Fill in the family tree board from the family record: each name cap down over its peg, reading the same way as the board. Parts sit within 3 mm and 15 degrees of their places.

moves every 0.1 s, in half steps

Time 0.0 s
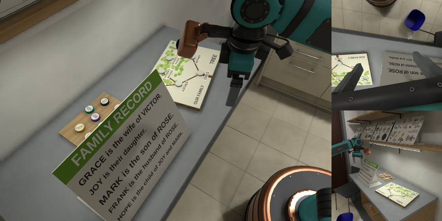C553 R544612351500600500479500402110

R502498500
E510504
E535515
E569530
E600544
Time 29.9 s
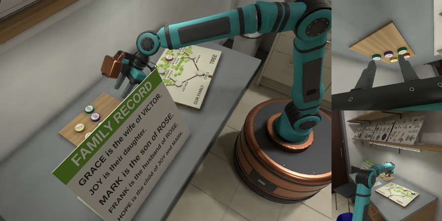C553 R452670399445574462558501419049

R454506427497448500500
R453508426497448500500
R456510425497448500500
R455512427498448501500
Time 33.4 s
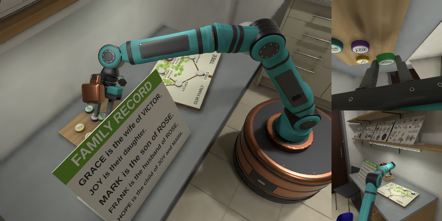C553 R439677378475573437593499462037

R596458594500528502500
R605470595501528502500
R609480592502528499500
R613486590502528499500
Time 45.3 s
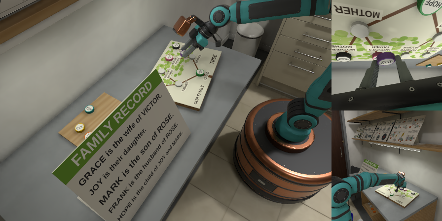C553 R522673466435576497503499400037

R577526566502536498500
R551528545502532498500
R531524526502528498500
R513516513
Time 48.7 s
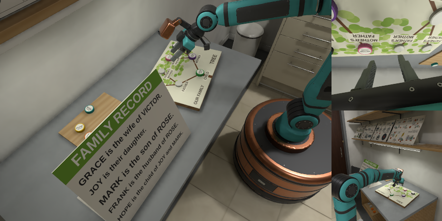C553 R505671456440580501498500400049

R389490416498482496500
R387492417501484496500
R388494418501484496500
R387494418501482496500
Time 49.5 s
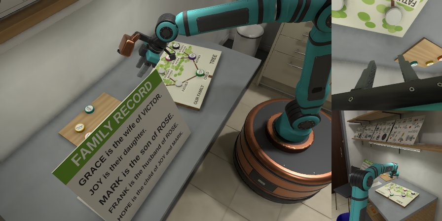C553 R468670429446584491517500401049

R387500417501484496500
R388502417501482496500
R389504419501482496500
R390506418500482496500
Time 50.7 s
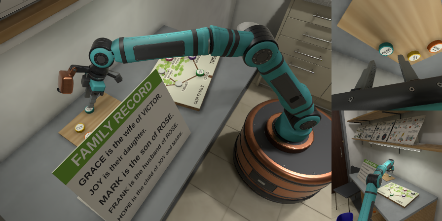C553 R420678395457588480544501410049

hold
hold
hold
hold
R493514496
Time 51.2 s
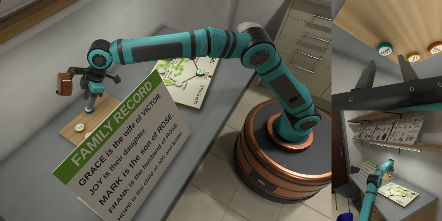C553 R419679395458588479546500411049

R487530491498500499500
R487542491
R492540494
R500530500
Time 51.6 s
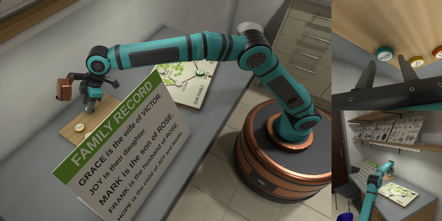C553 R417686394458588478546500411049

R503522499
hold
hold
hold
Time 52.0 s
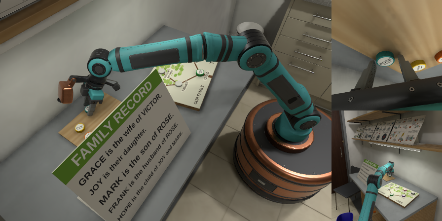C553 R417688393458588478546500411049

hold
R502498501500500500460
R502498501500500500460
R502498501500500500462
hold
R502494501
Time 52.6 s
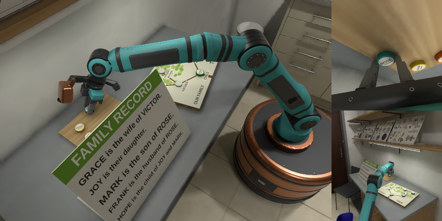C553 R417688394458588478546500411037

R502480501
R504462501500496500500
R513442506500484500500
R527432514500468500500
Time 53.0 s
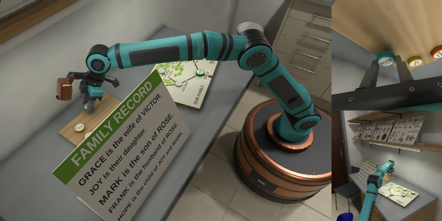C553 R418683394459588477550500413037

R546434528500456500500
R564444542500448500500
R578456551500448500500
R584466555500446500500
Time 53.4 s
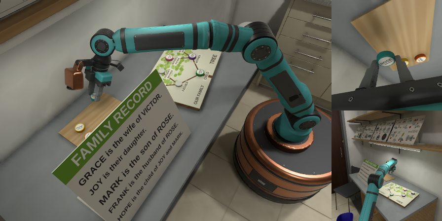C553 R428674400467588467572500430037

R587476558499448498500
R588482558499446498500
R589488559499448498500
R590490558499446498500
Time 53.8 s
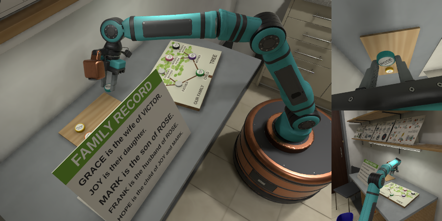C553 R442672409478588458589500454037

R590492560499448498500
R589492559501448497500
R589496560502448500500
R592496559502446500500
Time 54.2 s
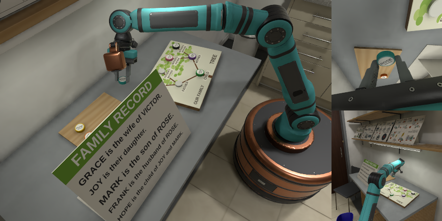C553 R456671419491588454598501482037

R591498561500446498500
R592500560500446498500
R589500561500448498500
R591502560502448498500
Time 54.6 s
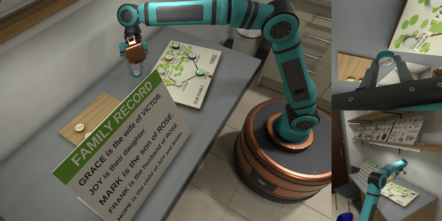C553 R470671429505588453599501512037

R590504561502448498500
R591508561502446499500
R590510562501446498500
R588516559501446498500
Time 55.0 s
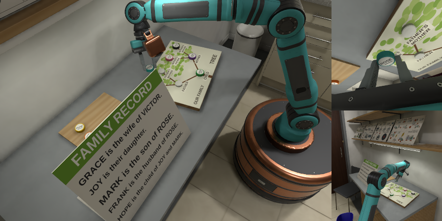C553 R484673439518588456591501540037

R580524557501448498500
R573530549501450498500
R551530536501456498500
R533528520503466497500
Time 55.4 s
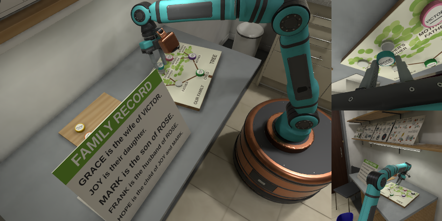C553 R495677446529588463577501563037

R516518510
R507510502
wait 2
R502498499
hold
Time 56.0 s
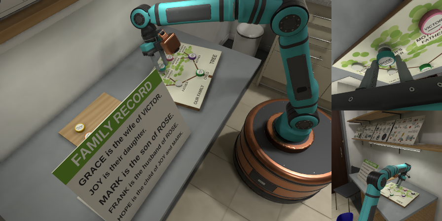C553 R496679447532588465574500568037

R502502499500498500500
R503510497500496500500
R503518497
R503520497
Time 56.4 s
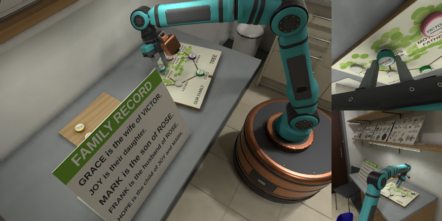C553 R496681447533588466572500569037

R502516499
R502514499
R502514499
R502514499
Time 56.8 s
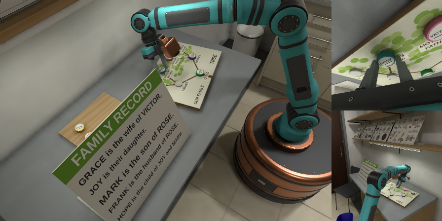C553 R496684447533588466572500569037

R502510499
hold
hold
R502502499500500500512
hold
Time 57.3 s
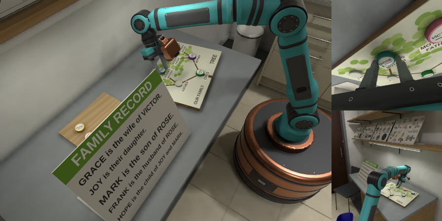C553 R496685447533588466572500569045

hold
hold
R503494497
R503478497
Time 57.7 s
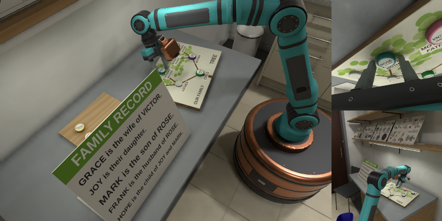C553 R496685447533588466572500569049

R502460496500502500500
R496442483497514500500
R485436463495528497500
R464440436493540495500
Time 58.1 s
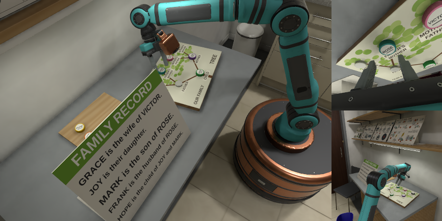C553 R494677444531587462578500562049

R442452414492544494500
R423464401491546494500
R414474398490546497500
R409480398490546497500
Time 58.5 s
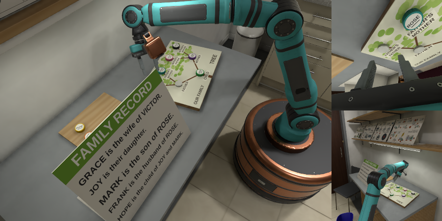C553 R482671429522585451591499541049

R406486399489548498500
R404488403489548498500
R403492403489548499500
R401494404488546502500
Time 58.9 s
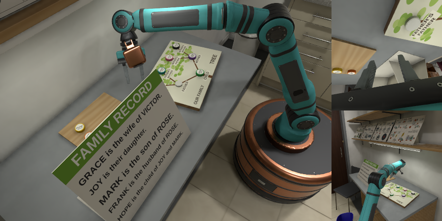C553 R467670413510582443599499516049

R402496405487546502500
R400498406487548503500
R399498408487548503500
R397500407489548504500
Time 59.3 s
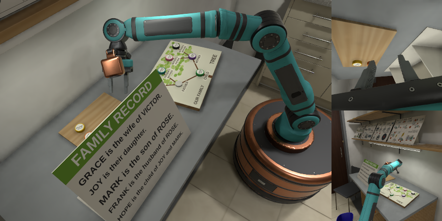C553 R450670398494578437599499490049

R397502411490548503500
R396504411490548504500
R395510416490548504500
R393514417491548507500
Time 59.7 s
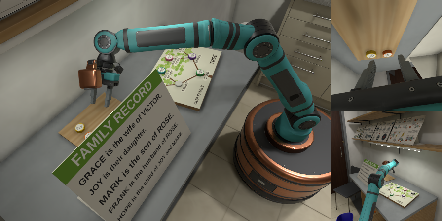C553 R433671384477574437593499464049

R396520422491546508500
R406526434492542508500
R422532450492538509500
R444530467494526506500
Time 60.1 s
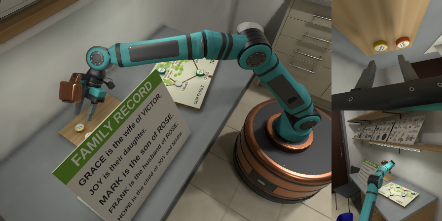C553 R418676374461571441583500444049

R464524482
R481514493
hold
hold
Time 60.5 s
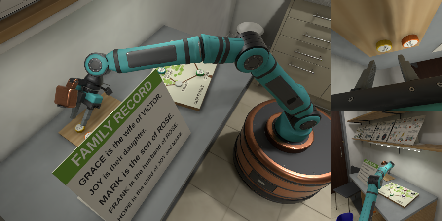C553 R415679372458570442581500441049

hold
R503498501
hold
R498506496
R492522488
R490536485
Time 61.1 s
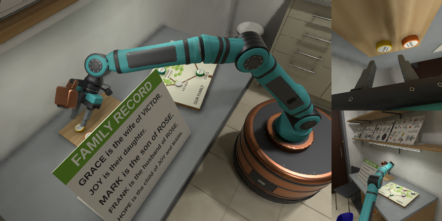C553 R415680371457570442581500441049

R492542488
R497536495
R500528500
R503518501
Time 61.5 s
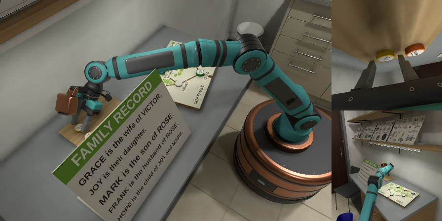C553 R413686370457570442581500441049

hold
hold
hold
R503498501500500500460
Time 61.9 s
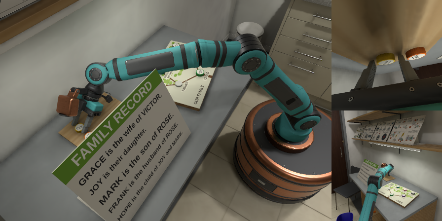C553 R413688370457570442581500441049

R501498502500500500460
R501496502500500500460
R501496502500500500490
R503494501500500500490
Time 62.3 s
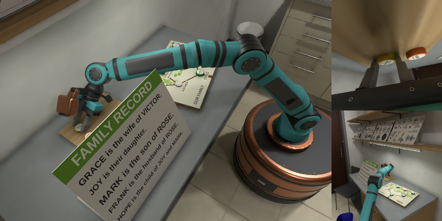C553 R413688370458570442581500441037

R502480499500500500490
R504462500
R512442507500492500500
R527430518500484500500
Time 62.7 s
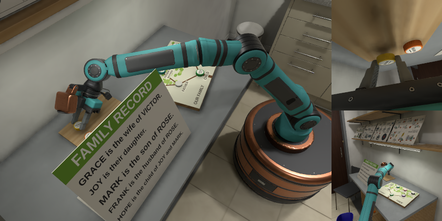C553 R414682370459570442582500442037

R555432540500478500500
R579438559500476500500
R602450575500476500500
R610462583500474500500
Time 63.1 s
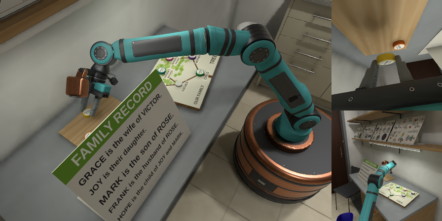C553 R426673379466569437588501453037

R615476584500474500500
R615486587499474498500
R617490586500474498500
R617492587502474498500
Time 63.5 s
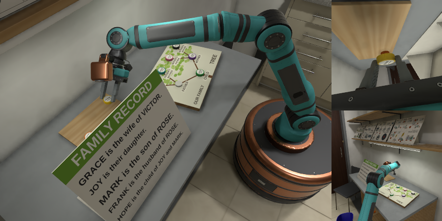C553 R445671393475569432594501466037

R615496587502474498500
R616500586502474498500
R616504586500474498500
R617506585500474498500
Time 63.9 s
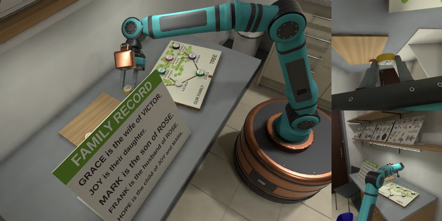C553 R463671407485569429598501480037

R615510585500474498500
R612516584502474498500
R598526571502474498500
R580532557502476498500
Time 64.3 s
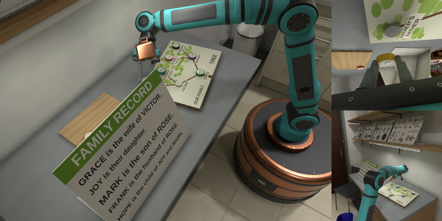C553 R480673420495569428600501494037

R554534538500476498500
R531530522500478500500
R515520509500484500500
hold
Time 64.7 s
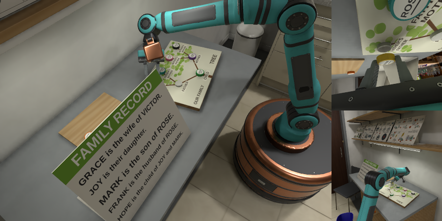C553 R485678424503569428600501505037

hold
R502498499
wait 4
R503498497
hold
hold
R500508498
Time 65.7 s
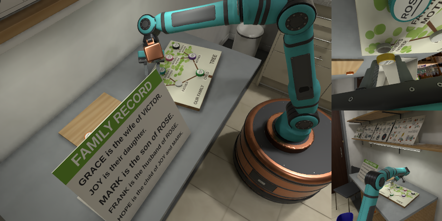C553 R485679424504569428600500505037

R500516498
R500522498
R500518498
R502516499
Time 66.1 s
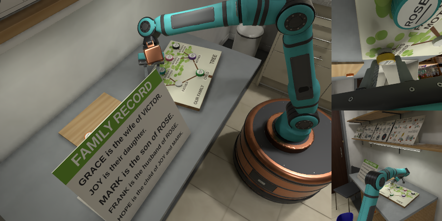C553 R485682424504569428600500505037

R502514499
R502514499
R502512499
hold
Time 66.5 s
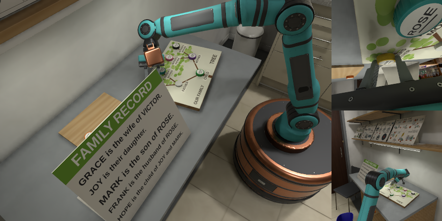C553 R485684424504569428600500505037

hold
hold
R502502499500500500512
hold
hold
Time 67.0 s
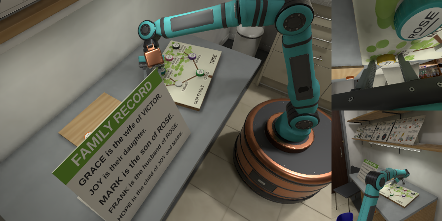C553 R485685424504569428600500505049

hold
R500488498
R500470498
R498450489
R498436475500506500500
